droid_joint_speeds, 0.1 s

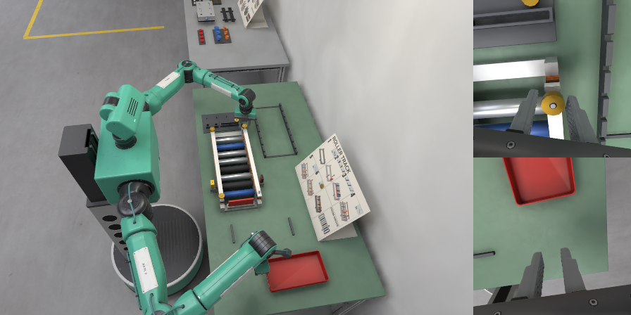R joints 94 80 -84 109 -86 99 -149, 488 -478 190, 0 0 -100, -2 -100 0, 22. L joints 85 54 -85 99 87 -91 118, 599 312 102, 0 0 -100, 96 -29 0, 36. Torso joints 612. Base. Camera 312 -827 1350, 13 59 -80, 98 -18 3

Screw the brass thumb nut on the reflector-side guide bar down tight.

[-0.02, 0.01, -0.02, 0.01, -0.02, -0.04, 0.00, 0.80, 0.01, 0.01, -0.05, 0.01, 0.00, 0.05, 2.11, 0.67, 0.017, 0.000, 0.000, 0.00]
